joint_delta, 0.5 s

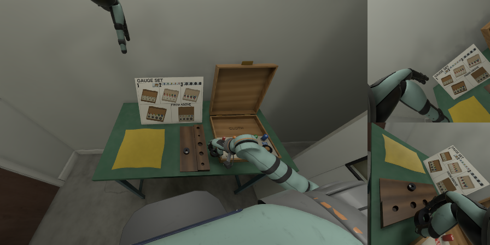R joints -9 44 -16 136 52 -83 42, 311 -237 104, 0 1 -100, 93 36 0, 34, tips 13 13 104, 18 60 105, 3 60 106. L joints 124 47 -82 87 124 -101 98, 486 41 544, 0 0 -100, -100 0 0, 81, tips 13 10 103, 18 -89 104, 3 -90 105. Torso joints 390. Base. Head -14 49. Camera 75 -21 658, 63 -16 -76, -25 -97 0

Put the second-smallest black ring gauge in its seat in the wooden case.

R392642655399668708267485t501514498i499491498m500494498 L501500500498501499499500 B500500500
